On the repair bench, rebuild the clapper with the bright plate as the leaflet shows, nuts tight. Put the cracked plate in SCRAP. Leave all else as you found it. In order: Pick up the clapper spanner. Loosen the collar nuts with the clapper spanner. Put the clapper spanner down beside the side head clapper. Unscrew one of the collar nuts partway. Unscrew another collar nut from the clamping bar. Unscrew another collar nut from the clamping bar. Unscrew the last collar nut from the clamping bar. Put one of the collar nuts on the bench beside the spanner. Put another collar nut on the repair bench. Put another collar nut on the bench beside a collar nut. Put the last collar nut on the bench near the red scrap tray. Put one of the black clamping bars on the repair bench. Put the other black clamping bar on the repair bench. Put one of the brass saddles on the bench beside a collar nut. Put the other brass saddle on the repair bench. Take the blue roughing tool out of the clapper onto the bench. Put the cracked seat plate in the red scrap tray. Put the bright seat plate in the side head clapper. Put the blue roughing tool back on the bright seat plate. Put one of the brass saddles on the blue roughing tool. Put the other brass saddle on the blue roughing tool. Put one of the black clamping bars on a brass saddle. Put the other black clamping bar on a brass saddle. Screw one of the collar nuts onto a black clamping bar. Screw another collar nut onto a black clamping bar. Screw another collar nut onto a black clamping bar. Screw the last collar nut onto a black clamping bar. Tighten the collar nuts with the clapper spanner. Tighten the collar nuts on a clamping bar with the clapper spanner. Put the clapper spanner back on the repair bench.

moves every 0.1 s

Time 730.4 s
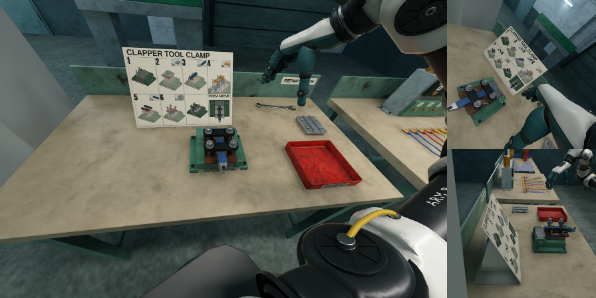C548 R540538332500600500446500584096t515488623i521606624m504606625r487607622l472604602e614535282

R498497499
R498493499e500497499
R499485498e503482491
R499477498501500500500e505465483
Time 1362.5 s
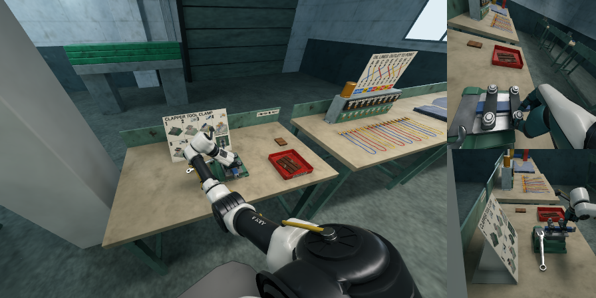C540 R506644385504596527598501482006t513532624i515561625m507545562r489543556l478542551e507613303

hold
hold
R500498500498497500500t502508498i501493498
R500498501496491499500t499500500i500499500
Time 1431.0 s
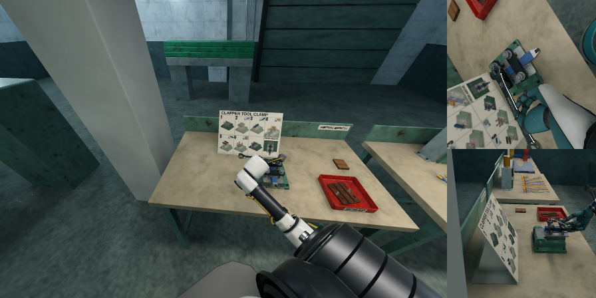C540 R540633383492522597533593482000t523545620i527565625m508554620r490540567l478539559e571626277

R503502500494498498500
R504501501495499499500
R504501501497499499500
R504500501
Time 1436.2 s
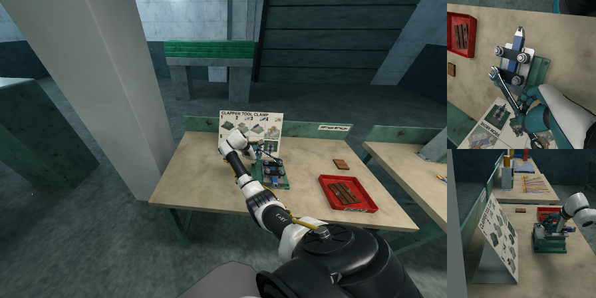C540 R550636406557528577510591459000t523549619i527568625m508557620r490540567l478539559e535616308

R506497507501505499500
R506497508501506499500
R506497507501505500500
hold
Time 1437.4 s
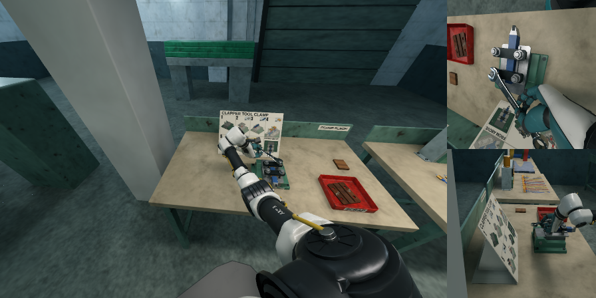C540 R552636410567528569505591458000t524551618i528569625m508558621r490540567l478539559e531610314

hold
hold
R506497503501498499500
R505497501501497499500
R503497499501494499500
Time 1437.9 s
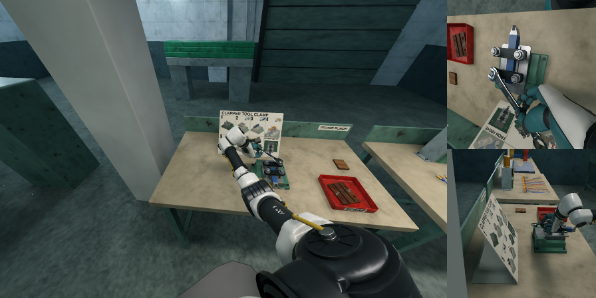C540 R552636409566528570506591458000t524551618i528569625m508559621r490540567l478539559e531610314

R502497496501492499500
R500497495501492500500
R499496495501494500500
R497496497501496500500
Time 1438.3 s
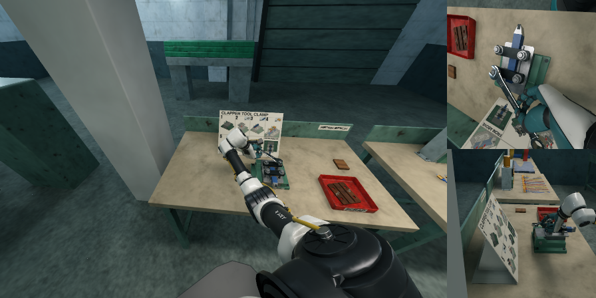C540 R551636408560528575509591459000t524550618i528569625m508558621r490540567l478539559e534614309

R495496498501497499500
R493496500
R490495501500498500500
R488493503
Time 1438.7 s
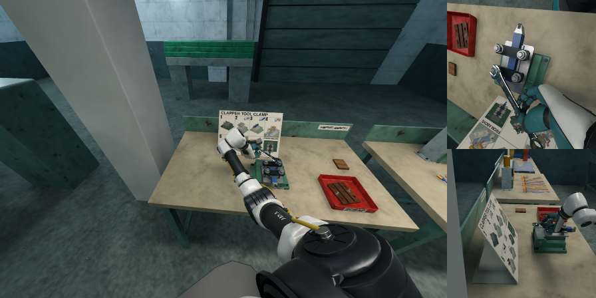C540 R548635408558527577511591460000t524550618i528569625m508558621r490540567l478539559e532615309

R487491503
R488485503
R490480502
R493480501
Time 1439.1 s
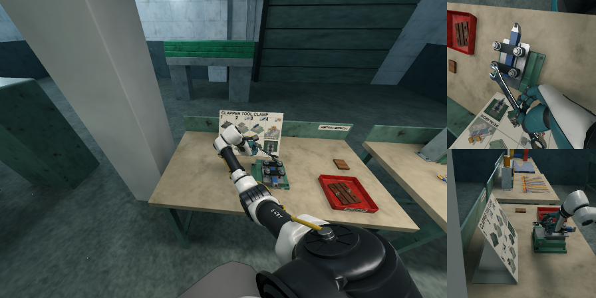C540 R544631409557528577511591460000t524550618i528569625m508558621r490540567l478539559e528612311

R496484500
R498490499
hold
hold
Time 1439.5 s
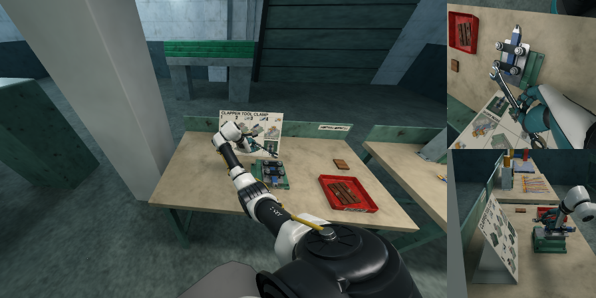C540 R543627410557527577511591460000t524550618i528569625m508558621r490540567l478539559e527611312

hold
hold
R500497498
R500497497
R501497497
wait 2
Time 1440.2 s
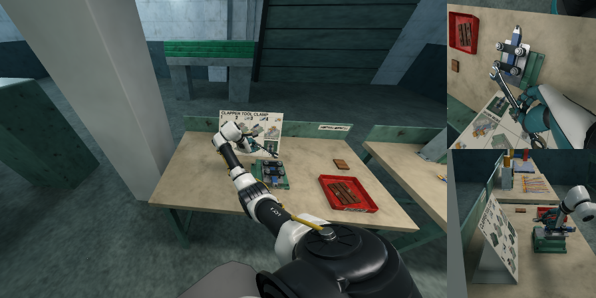C540 R543627410557527577511591460000t524550618i528569625m508558621r490540567l478539559e528611312

hold
R499497493500497500500
R498497486500494500500
R498497475500490501500
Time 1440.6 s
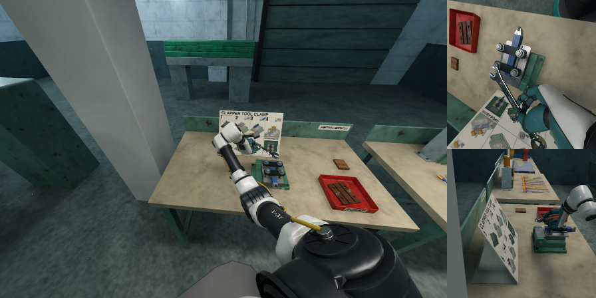C540 R543627407553528580512591460000t524550618i528569625m508558621r490540567l478539559e529614309

R498497468500487501500
R498497464500485501500
R497497465499485501500
R497497465499485501500
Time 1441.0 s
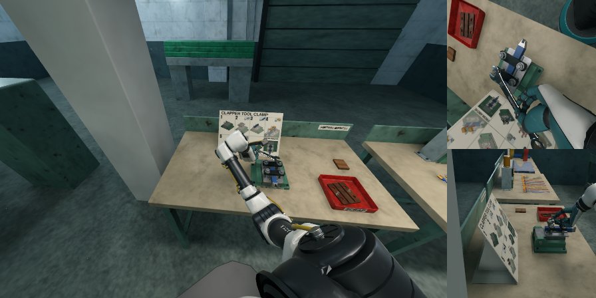C540 R541626394535529589518591463000t524550618i528569625m508558621r490540567l478539559e539623298

R497497465500485501500
R497498464500485501500
R497498464499485501500
R497497464499485501500
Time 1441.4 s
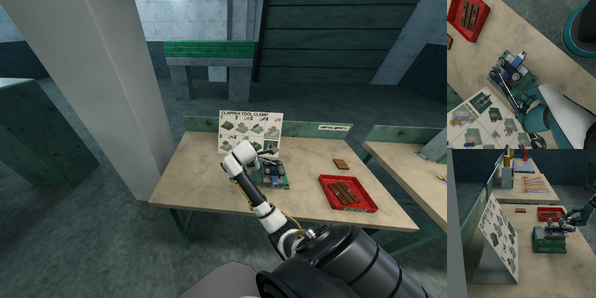C540 R539626381516530594524591467000t524550618i528569625m508558621r490540567l478539559e552629287

R497498464500484501500
R498499467500485501500
R498501471499487501500
R499504481499491501500
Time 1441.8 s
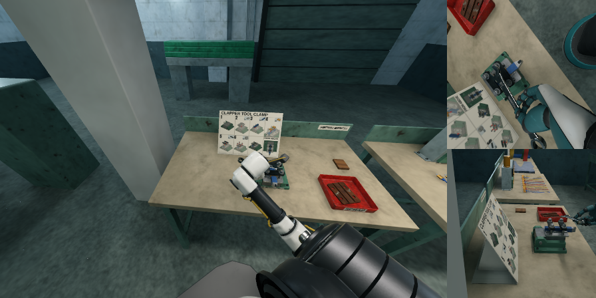C540 R538627369497530595528592471000t524550618i528569625m508558621r490540567l478539559e567628277

R500508490500495500500
R501508497
R501506499
R500503500
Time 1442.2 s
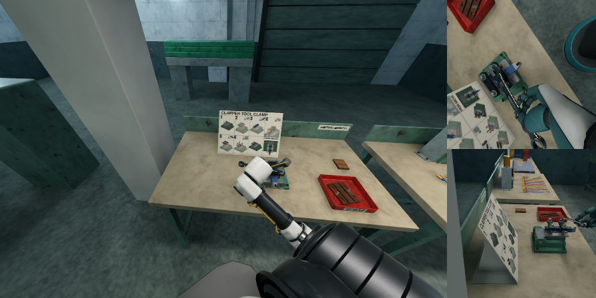C540 R539630367495530595529592472000t524550618i528569625m508558621r490540567l478539559e573626273

hold
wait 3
R498498500
R497498501
hold
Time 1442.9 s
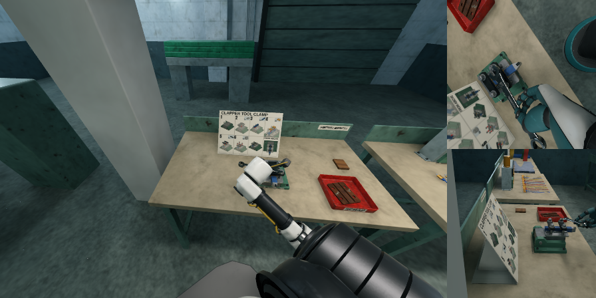C540 R539630368495530595529592472000t524550618i528569625m508558621r490540567l478539559e573626273

hold
hold
R499500499
R499502499501500499500
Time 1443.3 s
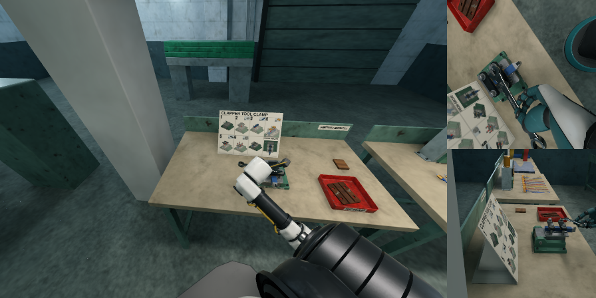C540 R539631368495530595529592472000t524550618i528569625m508558621r490540567l478539559e572627273

R499504500503501499500
R500505500504501499500
R501505500503501499500
R502504500502501499500
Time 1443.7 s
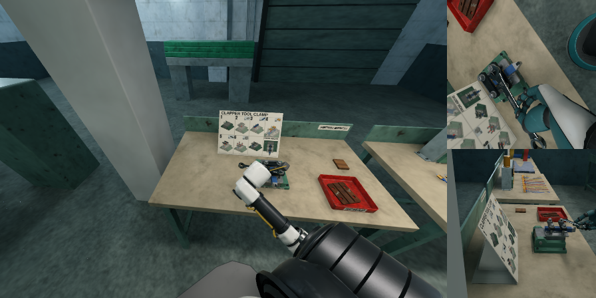C540 R539633368496527596529592475000t524550618i528569625m508558621r490540567l478539559e571628270

R503502501
R504502501
R504500501
R503500501
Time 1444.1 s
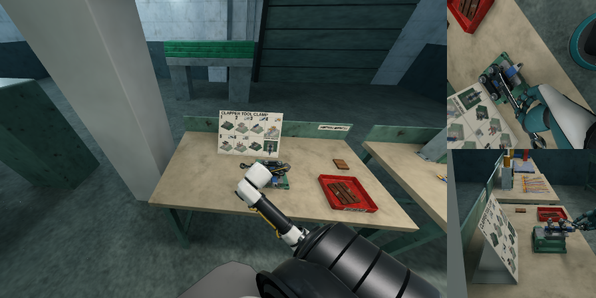C540 R541634369497526596529593476000t524550618i528569625m508558621r490540567l478539559e574627270

hold
hold
hold
R500499500
R501499500
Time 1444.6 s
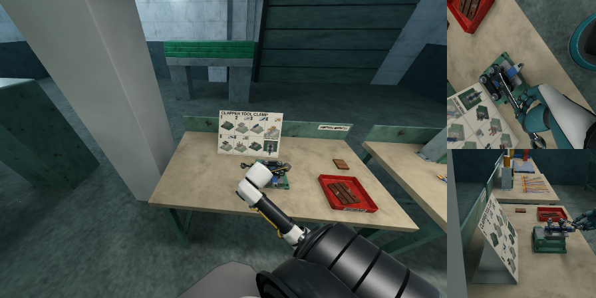C540 R542634369497526597529593476000t524550618i528569625m508558621r490540567l478539559e575626270

R503500501
R505500502
R505500502
R504500501
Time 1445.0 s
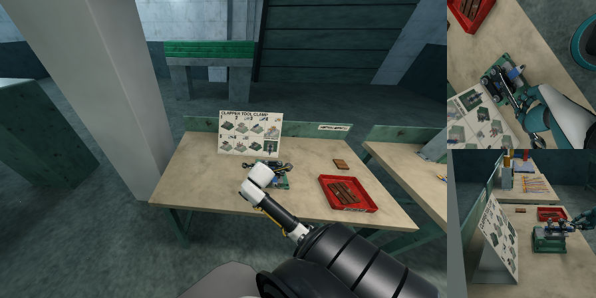C540 R544635370497526596529593476000t524550618i528569625m508558621r490540567l478539559e579624271

hold
hold
hold
R499498503500503500500
R498498507500506500500
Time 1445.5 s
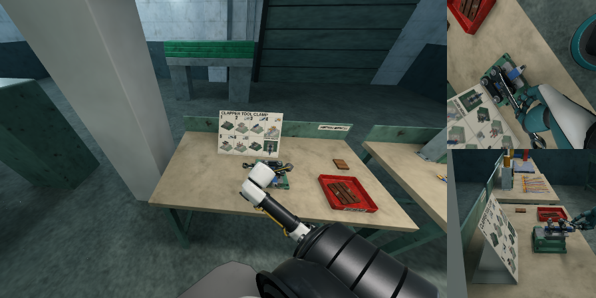C540 R544635370498526597529593476000t523550618i527569625m508558621r490540567l478539559e579623271

R497499513500511500500
R497499517500515499500
R497499519500518499500
R498498520500519499500
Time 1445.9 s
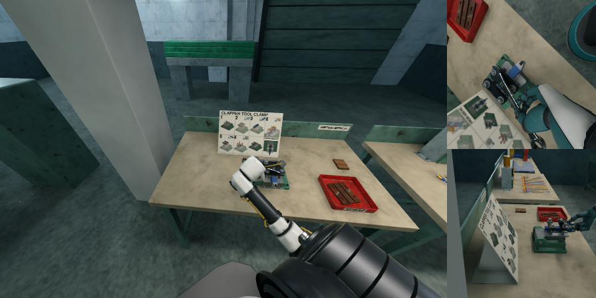C540 R544635376516526595524592470000t523550618i527569625m508558621r490540567l478539559e563630277

R500498520501518500500
R501498521501519500500
R502498519501518500500
R503498518501516500500
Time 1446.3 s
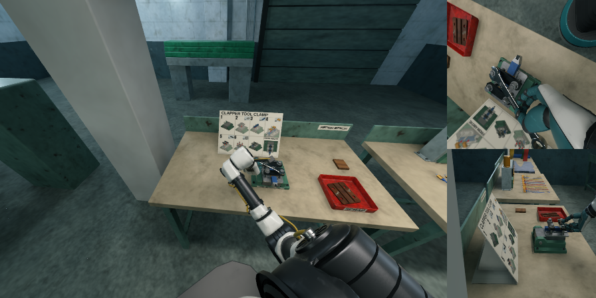C540 R546635384539526588516592465000t524550618i527569625m508558621r490540567l478539559e548630286

R504498516501513500500
R504497515501512499500
R504497512501509499500
R503498510501506500500
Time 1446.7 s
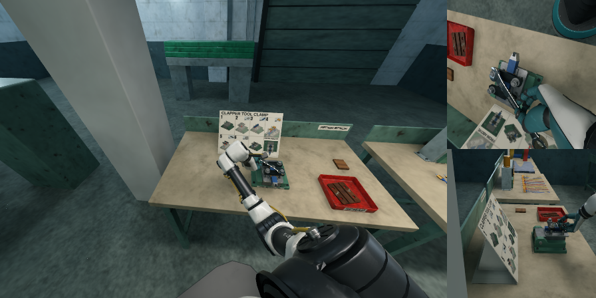C540 R547635388553526580510592463000t524550618i528569625m508558621r490540567l478539559e542627293

R502498507501503500500
hold
hold
hold
R502497505501502500500
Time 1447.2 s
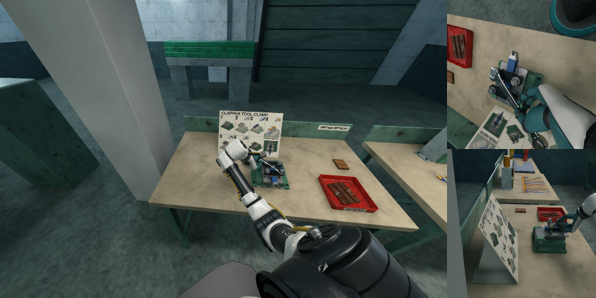C540 R548635389556526579509592463000t524550618i528569625m508558621r490540567l478539559e541626295

R503497507501504500500
R504497509501506500500
R504498509501506499500
R503498507
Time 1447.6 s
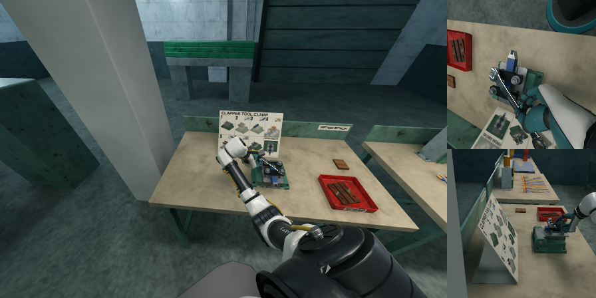C540 R549635391561526574506593463000t524550618i528569625m508558621r490540567l478539559e539624298

hold
R502497503501500500500
hold
hold
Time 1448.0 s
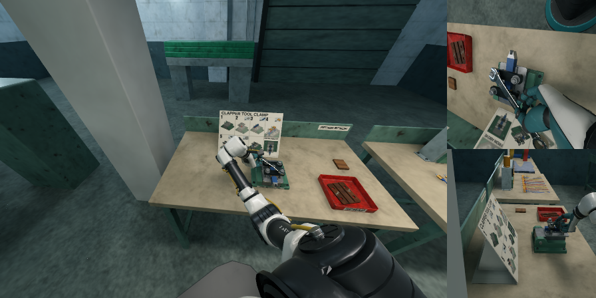C540 R549635391563526573505592462000t524551618i528569625m508558621r490540567l478539559e538624299

R502498505501501500500
R503498506501502500500
R504498507501503499500
R504498508501503499500
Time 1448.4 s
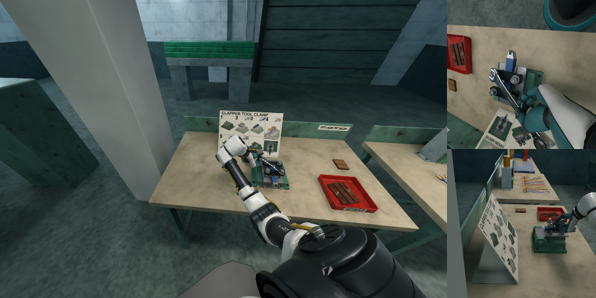C540 R550635392565527571504592462000t524551618i528569625m508558621r490540567l478539559e538623300

hold
R504498507
hold
hold
R503498504501498500500
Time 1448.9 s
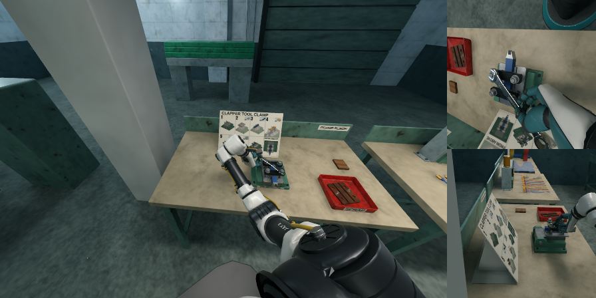C540 R550635393566527570503592462000t524552617i528570625m508559621r490540567l478539559e537622301

R502498502501496500500
R501498500501493499500
R499498498501492499500
R497497497501493499500
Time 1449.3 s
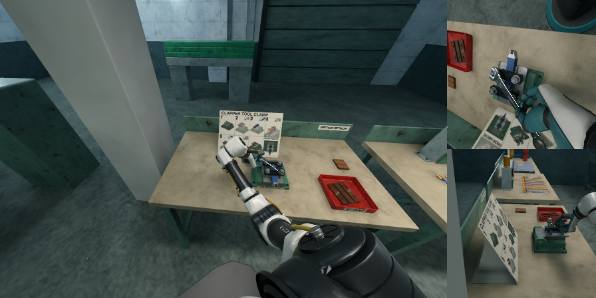C540 R549635391561527575507592462000t524551618i528570625m508559621r490540567l478539559e539624298

R496497497501495500500
R494496499501496500500
R492496500501497500500
R488495501
